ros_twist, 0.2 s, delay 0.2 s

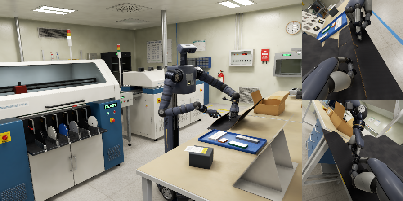R 417 -75 877, 24 28 -93, 61 70 37, 0, tips 32 78 94, 30 111 121, 5 40 64, -10 37 58, -22 38 54. L 506 84 860, 0 2 -100, -26 97 2, 0, tips 33 -78 94, 27 -114 120, 5 -40 64, -10 -37 59, -22 -37 55. Base. Camera 1245 -1836 1428, -65 73 -19, 75 66 -3

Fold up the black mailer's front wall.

right_twist: {linear: {x: -0.155, y: 0.004, z: 0.035}, angular: {x: 0.01, y: -0.02, z: -0.14}}
right_gripper: {position: 0.000}
right_thumb: {thumb_x: 0.000, thumb_y: 0.000, thumb_z: 0.000}
right_index: {index_x: -0.002, index_y: 0.004, index_z: -0.006}
right_middle: {middle_x: 0.000, middle_y: 0.000, middle_z: 0.000}
right_ring: {ring_x: 0.000, ring_y: 0.000, ring_z: 0.000}
right_little: {little_x: 0.000, little_y: 0.000, little_z: 0.000}
left_twist: {linear: {x: 0.000, y: 0.000, z: 0.000}, angular: {x: 0.00, y: 0.00, z: 0.00}}
left_gripper: {position: 0.000}
left_thumb: {thumb_x: 0.000, thumb_y: 0.000, thumb_z: 0.000}
left_index: {index_x: 0.004, index_y: 0.007, index_z: 0.002}
left_middle: {middle_x: 0.000, middle_y: 0.000, middle_z: 0.000}
left_ring: {ring_x: 0.000, ring_y: 0.000, ring_z: 0.000}
left_little: {little_x: 0.000, little_y: 0.000, little_z: 0.000}
cmd_vel: {linear: {x: 0.000, y: 0.000}, angular: {z: 0.00}}
